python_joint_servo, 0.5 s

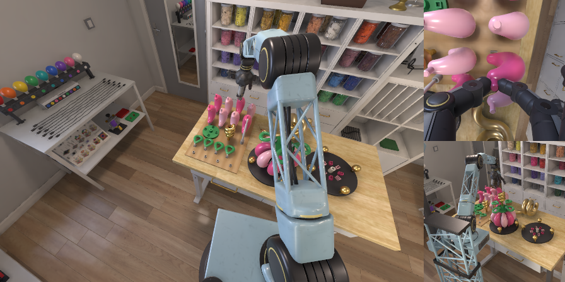R joints -20 47 -8 68 6 64 23, 866 229 225, 3 0 -100, 98 -17 3, 6, tips 0 -16 175, 30 102 173, 0 13 177, -30 102 173. Torso joints 635. Base. Camera 13 220 849, 59 14 -79, 22 -97 0
arm.servo_j([-0.354, 0.822, -0.135, 1.182, 0.098, 1.119, 0.396])
arm.gripper.move(0.006)
arm.move_thumb(0.000, -0.016, 0.175)
arm.move_index(0.030, 0.102, 0.173)
arm.move_middle(0.000, 0.013, 0.177)
arm.move_ring(-0.030, 0.102, 0.173)
torso.move(0.635)
base.move(0.000, 0.000, 0.000)

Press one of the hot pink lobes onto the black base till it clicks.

arm.servo_j([-0.329, 0.662, -0.142, 1.188, 0.081, 1.273, 0.370])
arm.gripper.move(0.000)
arm.move_thumb(0.000, 0.001, 0.167)
arm.move_index(0.030, 0.095, 0.177)
arm.move_middle(0.000, -0.015, 0.163)
arm.move_ring(-0.030, 0.095, 0.177)
